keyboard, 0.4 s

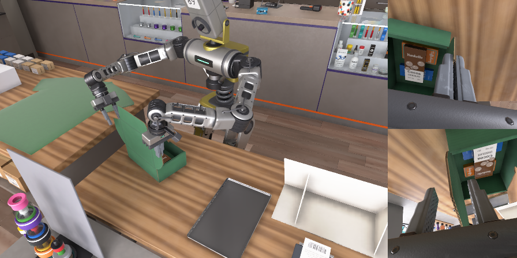R -393 696 1062, 38 84 -38, 74 -2 68, 40. L -163 693 815, -9 99 11, -73 1 -68, 2. Base. Camera 892, -3 58 81, 100 4 0

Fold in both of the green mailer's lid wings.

R> x40 L> x2
